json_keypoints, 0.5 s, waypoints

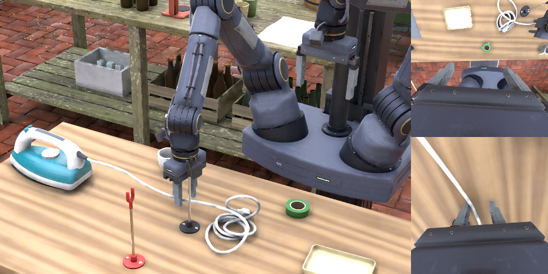R 481 -185 31, 0 0 -100, -99 11 0, 42. L 360 114 378, 0 0 -100, 0 -100 0, 110. Camera 1657 669 1036, -72 -49 -50, -56 83 1
{"right": {"points": [481.8, -185.1, 150.8, 512.3, -188.7, 30.7, 450.7, -181.8, 30.9]}, "left": {"points": [360.6, 114.0, 498.2, 360.4, 49.0, 378.2, 360.3, 179.0, 378.2]}}

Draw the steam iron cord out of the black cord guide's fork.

{"right": {"points": [482.2, -185.2, 309.7, 512.7, -188.5, 189.6, 451.1, -181.6, 189.8]}, "left": {"points": [360.2, 114.1, 498.2, 360.2, 49.1, 378.3, 360.1, 179.1, 378.2]}}
